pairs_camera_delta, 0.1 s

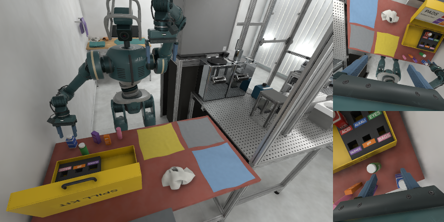R -576 143 913, 0 93 36, -99 5 -12, 65. L -22 -234 702, -4 80 60, -95 16 -27, 110. Base. Camera 843, 4 -80 -60

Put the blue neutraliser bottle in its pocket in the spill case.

R: position x=-19 y=-11 z=+23 rotation rx=+0.5 ry=+0.9 rz=+1.3 | L: position x=+0 y=+0 z=+0 rotation rx=+0.0 ry=+0.0 rz=-0.1
